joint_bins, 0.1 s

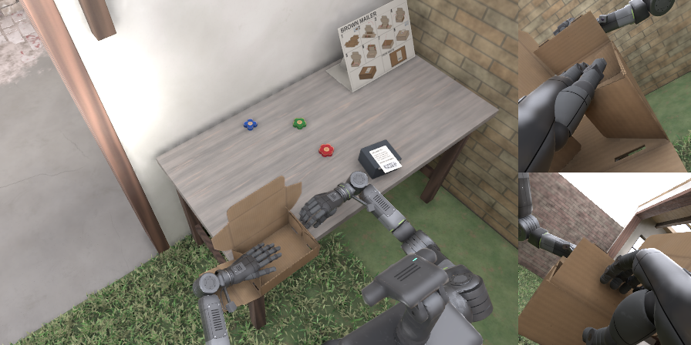R joints 47 22 -22 70 119 -87 -78, 505 -75 875, -10 77 -63, -9 62 78, 60, tips 15 9 125, 21 84 125, 3 85 125, -13 85 122, -28 87 109. L joints 34 34 -20 86 104 -79 -65, 467 148 788, -5 -51 -86, -14 85 -50, 30, tips 57 -104 74, 27 -144 96, 4 -153 102, -18 -145 97, -40 -123 85. Torso joints 217. Base. Camera -30 385 2153, 52 -26 -81, -48 -87 -3

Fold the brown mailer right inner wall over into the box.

126 128 128 131 127 132 131 164 128 128 128 128 128 128 128 128 128 128 128 128 128 128 128 128 128 128 128 128 128 128 79 128 128 128 128 128 128 128 128 128 128 128 128 128 128 128 128 128 128 128
